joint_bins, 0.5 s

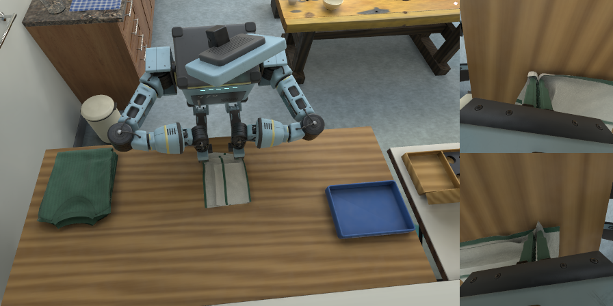R joints 114 33 -101 128 78 -81 6, 360 -99 18, 0 2 -100, -100 0 0, 5. L joints 105 27 -92 124 75 -89 7, 361 61 15, 0 -2 -100, 100 -1 0, 4. Torso joints 375. Base. Camera 985 -55 1172, -49 6 -87, 12 99 1

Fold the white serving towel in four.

131 127 125 142 126 128 143 121 129 128 128 128 128 128 128 13 127 128 128 128
